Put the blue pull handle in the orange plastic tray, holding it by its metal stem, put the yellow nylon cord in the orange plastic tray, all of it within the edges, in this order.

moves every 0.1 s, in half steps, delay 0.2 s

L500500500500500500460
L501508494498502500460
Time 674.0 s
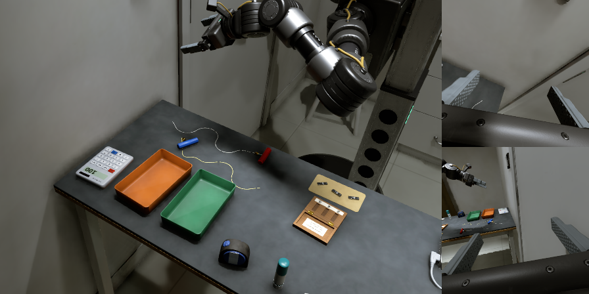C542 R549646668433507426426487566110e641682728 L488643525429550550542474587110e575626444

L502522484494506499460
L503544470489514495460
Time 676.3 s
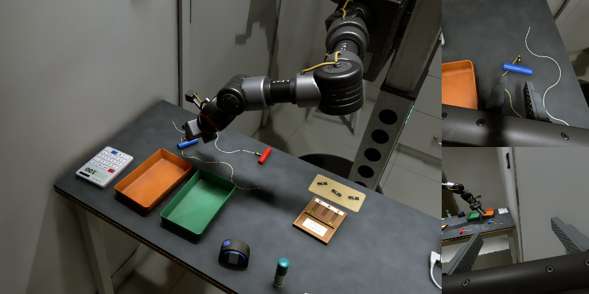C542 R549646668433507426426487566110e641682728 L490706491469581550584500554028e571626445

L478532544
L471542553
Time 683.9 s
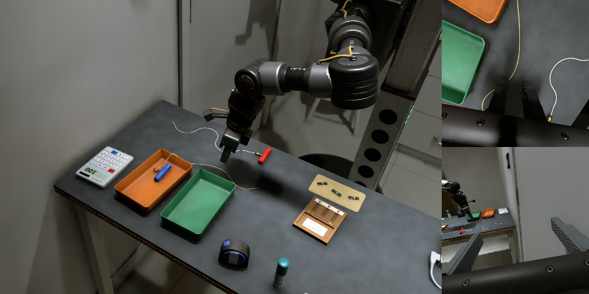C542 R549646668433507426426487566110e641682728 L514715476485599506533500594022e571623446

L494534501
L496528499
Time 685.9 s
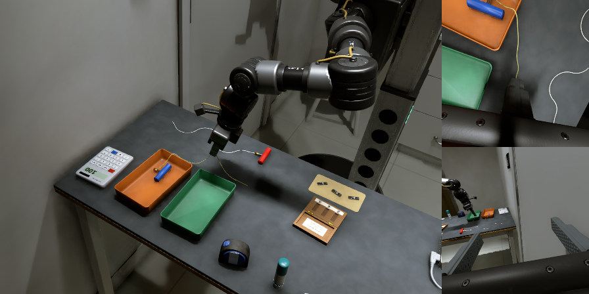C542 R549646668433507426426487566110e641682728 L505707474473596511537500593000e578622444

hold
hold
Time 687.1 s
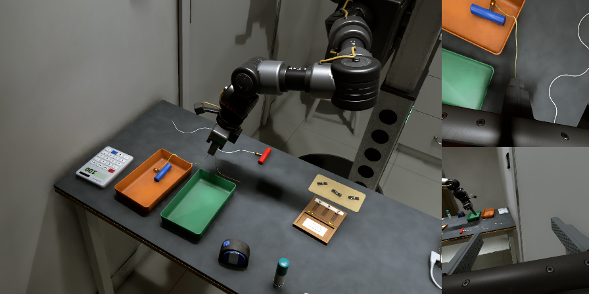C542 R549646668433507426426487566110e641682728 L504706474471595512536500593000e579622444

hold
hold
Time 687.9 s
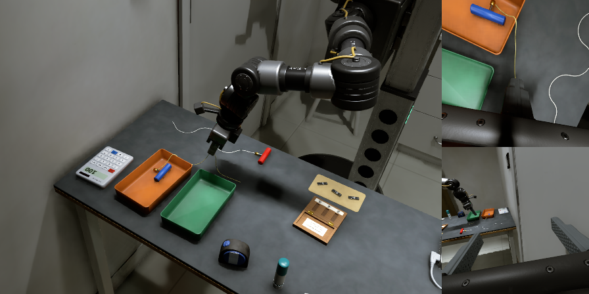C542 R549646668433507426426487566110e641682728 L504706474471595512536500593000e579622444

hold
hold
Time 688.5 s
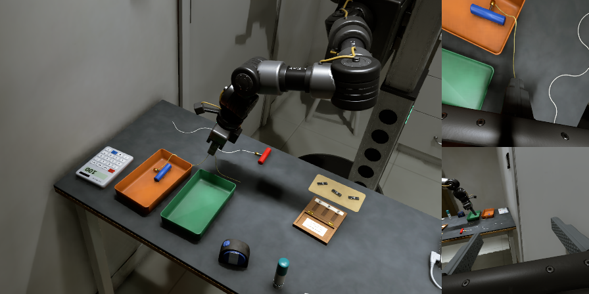C542 R549646668433507426426487566110e641682728 L504706474471595512536500593000e579622444

hold
hold
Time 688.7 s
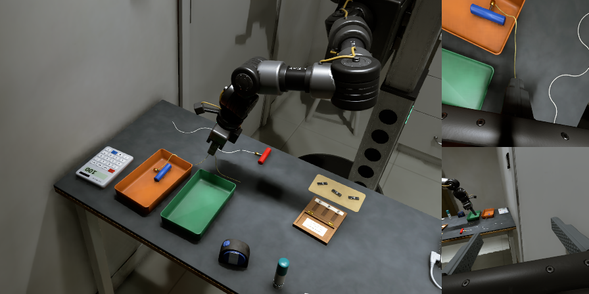C542 R549646668433507426426487566110e641682728 L504706474471595512536500593000e579622444

L493488496500498502500
L483474494501494504500
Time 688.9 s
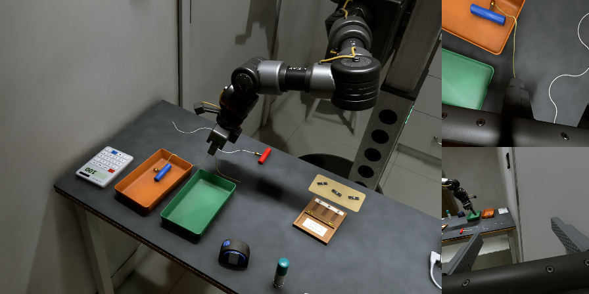C542 R549646668433507426426487566110e641682728 L504706474471595512536500593000e579622444

L472454487504490509500
L463438483505488513500
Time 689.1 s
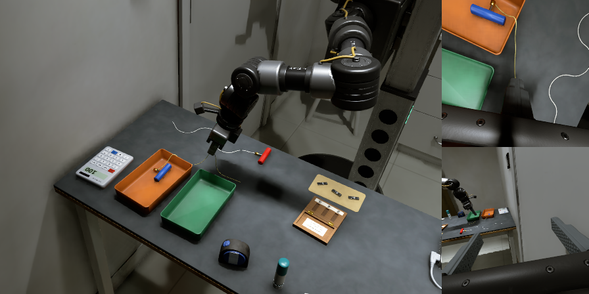C542 R549646668433507426426487566110e641682728 L503705474470595511536500593000e579622444

L452422479504484517500
L444412475504482519500
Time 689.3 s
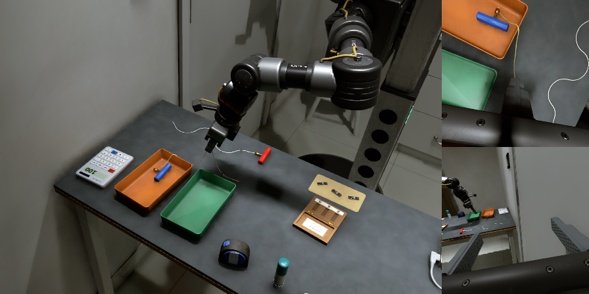C542 R549646668433507426426487566110e641682728 L501700473467594512532499595000e580621444

L439410472506478520500e500500500
L435412469503478521500
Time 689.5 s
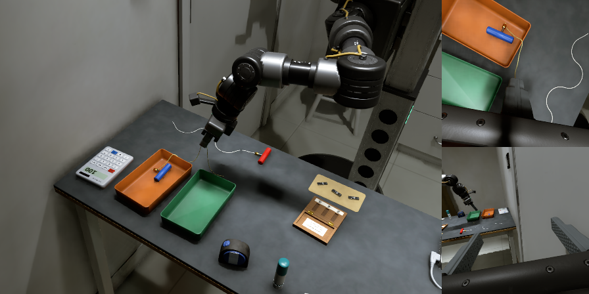C542 R549646668433507426426487566110e641682728 L496693471461591511527500596000e581620444

L430422467503476521500
L426436464502476519500
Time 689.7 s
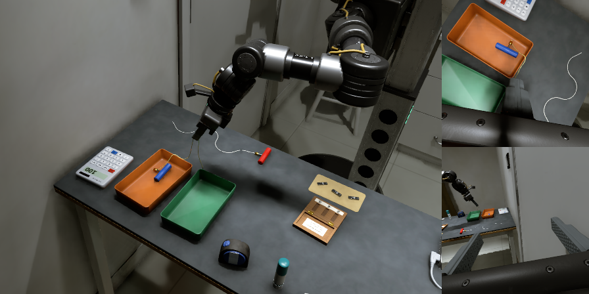C542 R549646668433507426426487566110e641682728 L490684468454588510520500598000e580620444

L422454466500476516500
L418470463499476514500
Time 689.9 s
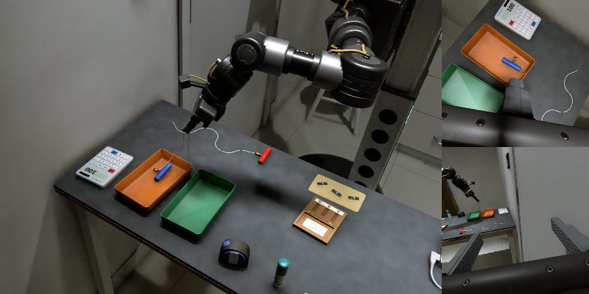C542 R549646668433507426426487566110e641682728 L483676464448585507512500599000e577620445

L418490463499476512500
L423510462499476512500
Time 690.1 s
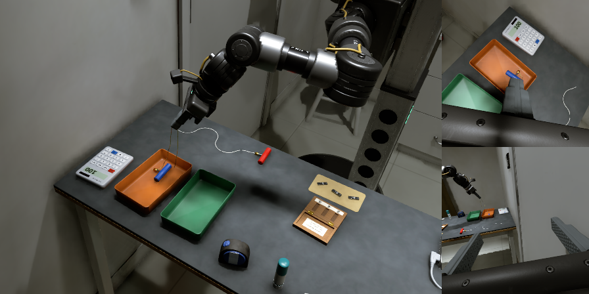C542 R549646668433507426426487566110e641682728 L476672461443582503505500600000e573620446

L441538470498480508500
L462562477499484506500
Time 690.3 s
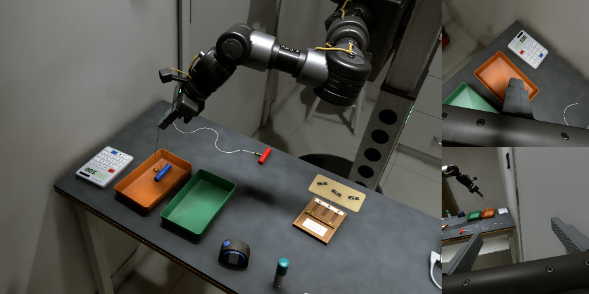C542 R549646668433507426426487566110e641682728 L468672457440580498497500600000e568622447

L483578486500488502500
L494584490500490502500
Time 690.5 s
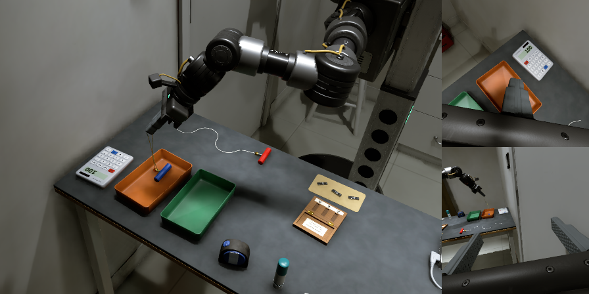C542 R549646668433507426426487566110e641682728 L462676454439579494490500600000e565624448

L497586493498492501500e492520500
L497588493498494501500
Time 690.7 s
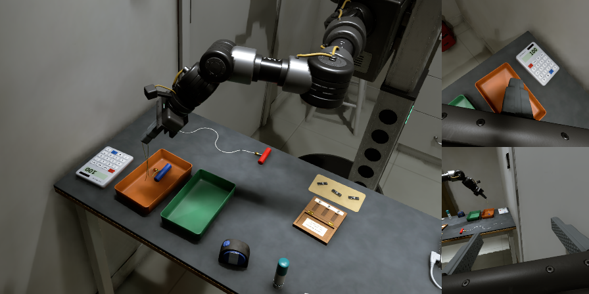C542 R549646668433507426426487566110e641682728 L461683453438578492486500599000e564625448

L497586495500494500500
L497584493500494500500
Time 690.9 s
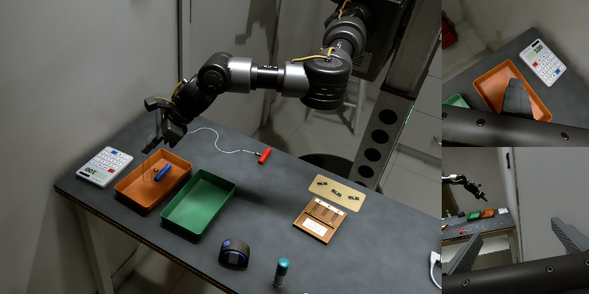C542 R549646668433507426426487566110e641682728 L460692452438578489484500599000e563627448

L497580493500494500500
L497574493500494500500
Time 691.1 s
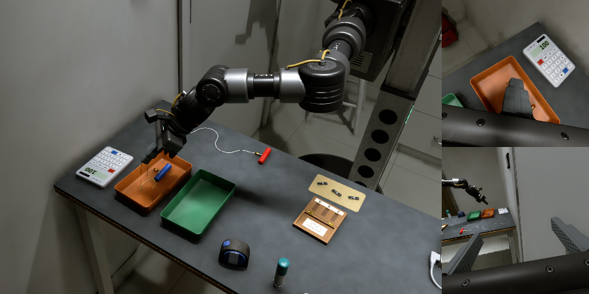C542 R549646668433507426426487566110e641682728 L460700452439578488482500598000e561629449

L499562496
L500550498
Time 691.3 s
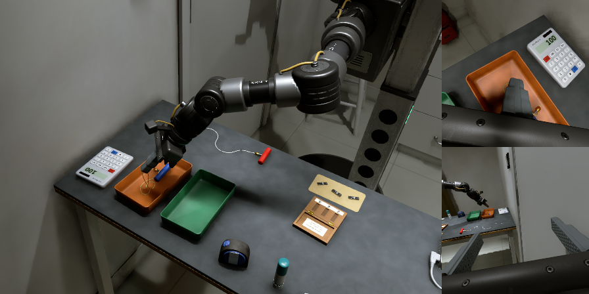C542 R549646668433507426426487566110e641682728 L459708451439578487480500598000e558630449

L502542500
L502534500
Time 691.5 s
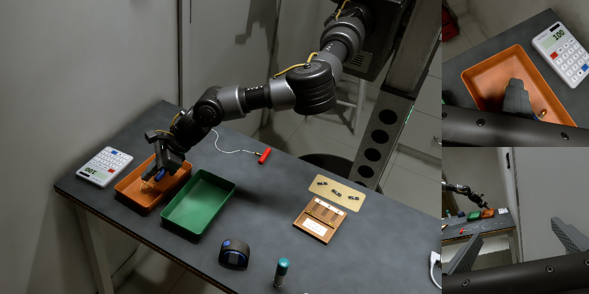C542 R549646668433507426426487566110e641682728 L459714451439578487479500598000e557631450

L500522500
hold
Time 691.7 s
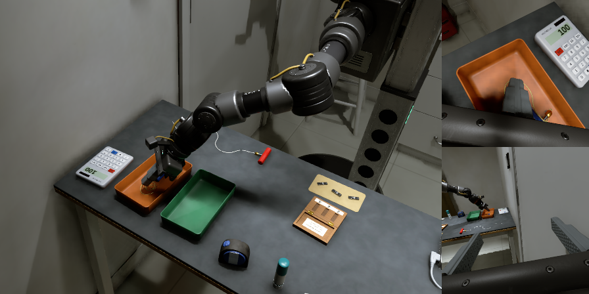C542 R549646668433507426426487566110e641682728 L460718451439578486479500598000e555632451

hold
hold
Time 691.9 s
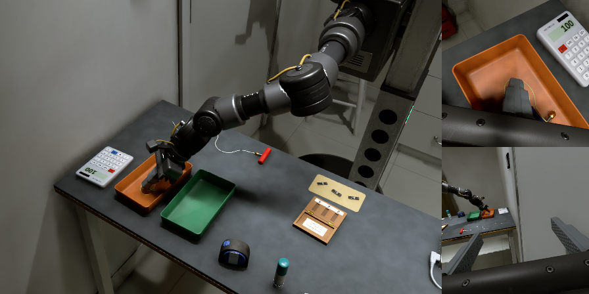C542 R549646668433507426426487566110e641682728 L459720451439578487479500598000e555633451

hold
L500498500500498500500
L500498500500498500524
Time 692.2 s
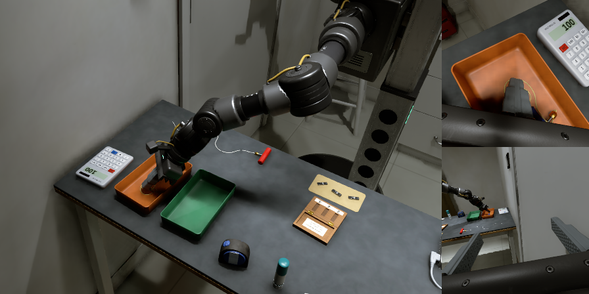C542 R549646668433507426426487566110e641682728 L459720451439578487479500598000e555633451

hold
L502500500
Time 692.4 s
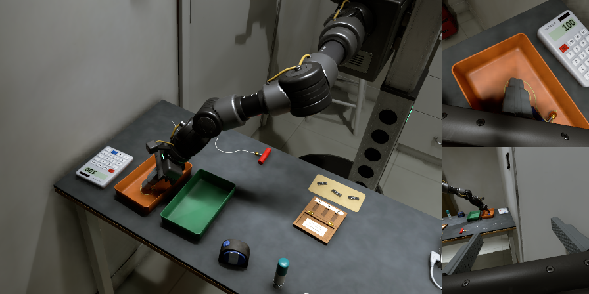C542 R549646668433507426426487566110e641682728 L459719451439578486478500598000e555633451

hold
hold
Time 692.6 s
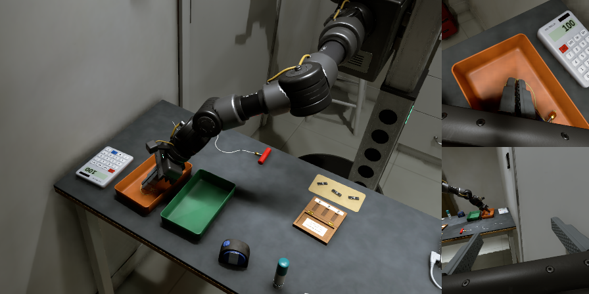C542 R549646668433507426426487566110e641682728 L459719451439578486478500598019e555633451

L500500500
L500490500
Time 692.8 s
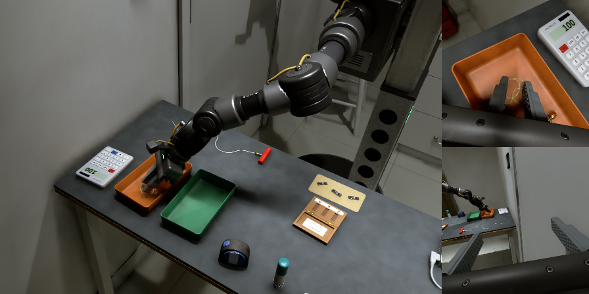C542 R549646668433507426426487566110e641682728 L460719451439578486478500598024e555633451

L500474500
L501452502
L505434505
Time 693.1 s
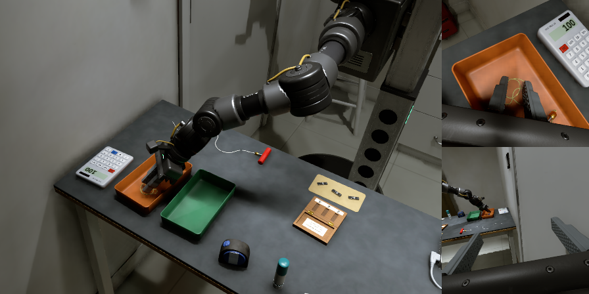C542 R549646668433507426426487566110e641682728 L459718451439578486478500598024e556632451

L516420510e536484486
L530414519
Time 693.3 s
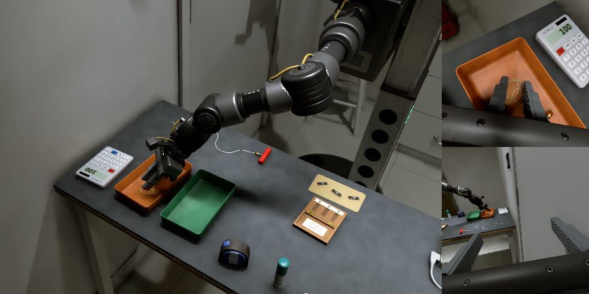C542 R549646668433507426426487566110e641682728 L460714451439578486478500598024e558630450

L547414529500500500540
L559420538500500500540
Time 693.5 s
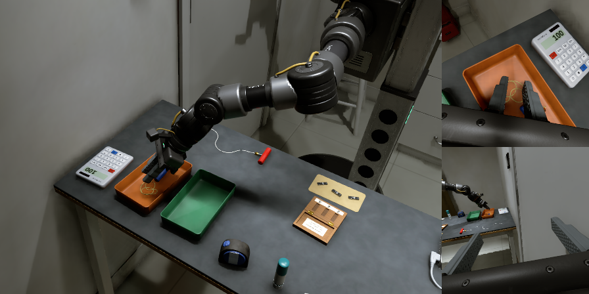C542 R549646668433507426426487566110e641682728 L461706452439578486478500598024e562629448

L566424544500500500540
L568428544500500500540
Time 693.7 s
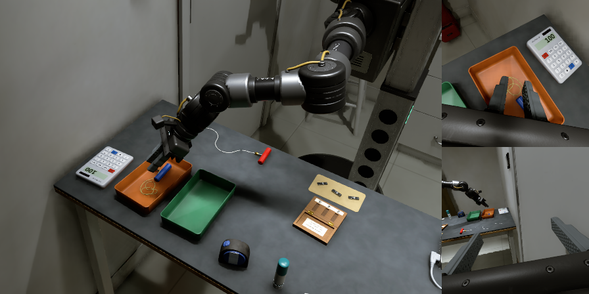C542 R549646668433507426426487566110e641682728 L466698455439578486478500598032e567625447

L559438538
L545454529
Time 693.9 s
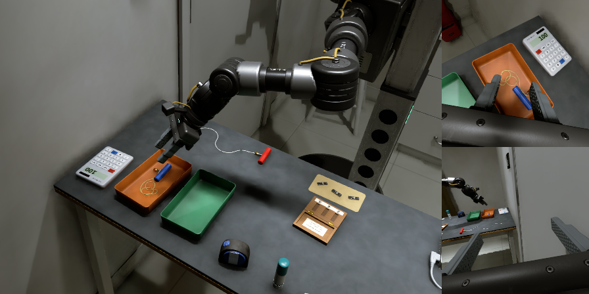C542 R549646668433507426426487566110e641682728 L473690459439578486478500597061e572622446

L527474518
L513490507
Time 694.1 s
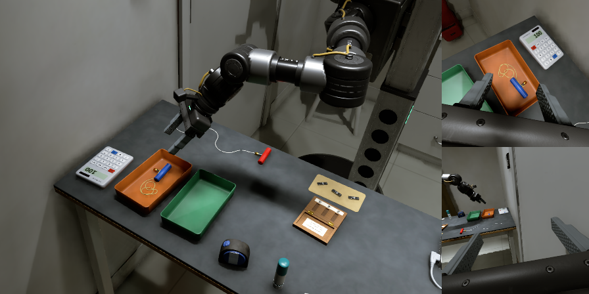C542 R549646668433507426426487566110e641682728 L478684463438577485478500597079e575620445

L503498503
hold
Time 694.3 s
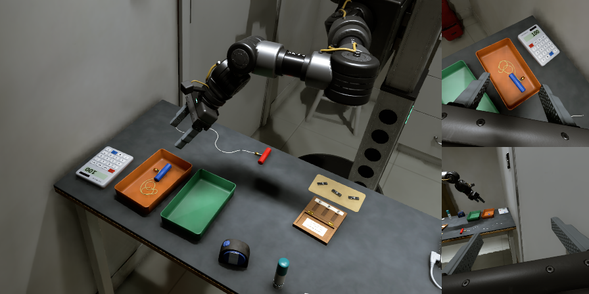C542 R549646668433507426426487566110e641682728 L480682464438577486478500597079e576619445

hold
hold
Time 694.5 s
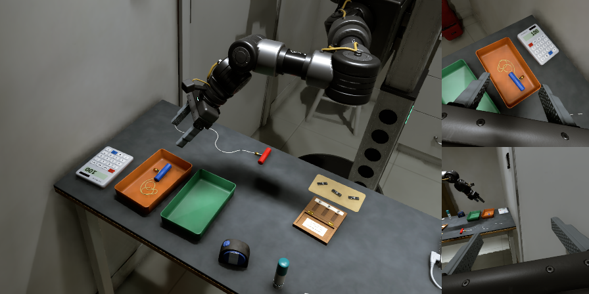C542 R549646668433507426426487566110e641682728 L481682464439578486478500597079e576619445

hold
hold
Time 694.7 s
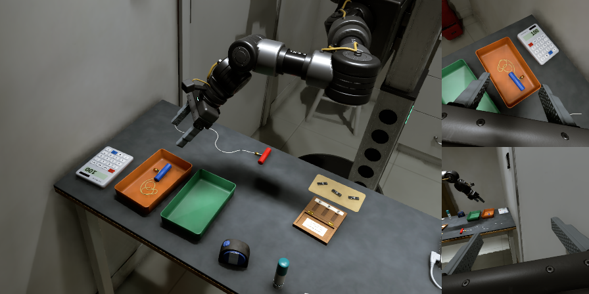C542 R549646668433507426426487566110e641682728 L481682464439578486478500597079e576619445

hold
hold
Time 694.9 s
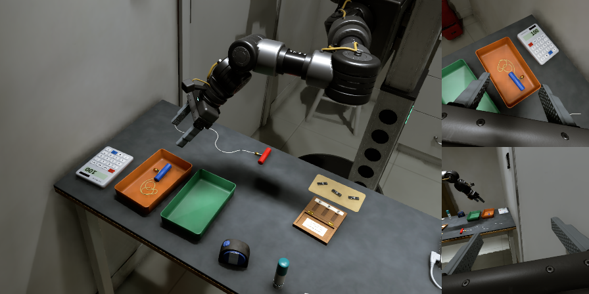C542 R549646668433507426426487566110e641682728 L481682464439578486478500597079e576619445

L500500500
hold
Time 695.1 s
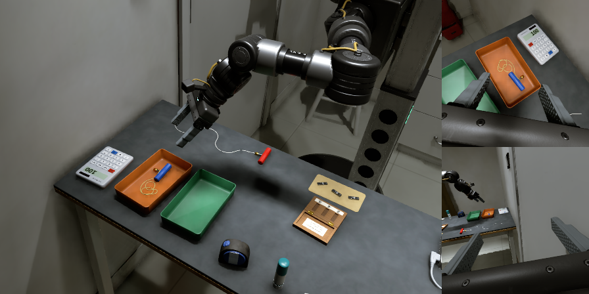C542 R549646668433507426426487566110e641682728 L481682464439578486478500597079e576619445

done
